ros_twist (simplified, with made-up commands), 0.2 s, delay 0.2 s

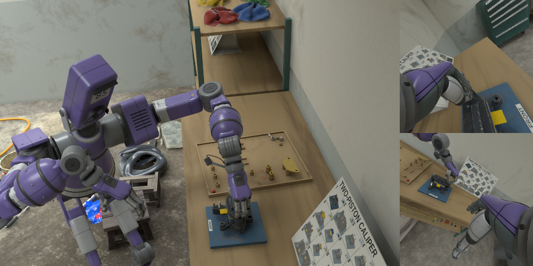R 481 -54 1089, 0 1 -100, 67 74 1, 96, tips 15 -12 123, 21 106 124, 4 106 125, -13 107 122. L 580 300 941, 6 -2 -100, -94 34 -6, 4, tips 17 -37 124, 23 -58 125, 5 -56 125, -10 -41 58. Base. Camera 1479 -371 2014, -71 43 -55, 56 83 -7

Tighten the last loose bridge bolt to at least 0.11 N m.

right_twist: {linear: {x: 0.000, y: 0.000, z: 0.000}, angular: {x: 0.00, y: 0.00, z: 0.00}}
right_gripper: {position: 0.096}
right_thumb: {thumb_x: 0.000, thumb_y: 0.000, thumb_z: 0.000}
right_index: {index_x: 0.000, index_y: 0.000, index_z: 0.000}
right_middle: {middle_x: 0.000, middle_y: 0.000, middle_z: 0.000}
right_ring: {ring_x: 0.000, ring_y: 0.000, ring_z: 0.000}
left_twist: {linear: {x: 0.004, y: 0.000, z: 0.000}, angular: {x: -0.03, y: -0.03, z: -1.51}}
left_gripper: {position: 0.000}
left_thumb: {thumb_x: 0.000, thumb_y: 0.000, thumb_z: 0.000}
left_index: {index_x: 0.000, index_y: 0.000, index_z: 0.000}
left_middle: {middle_x: 0.000, middle_y: 0.000, middle_z: 0.000}
left_ring: {ring_x: 0.000, ring_y: -0.005, ring_z: -0.005}
cmd_vel: {linear: {x: 0.000, y: 0.000}, angular: {z: 0.00}}
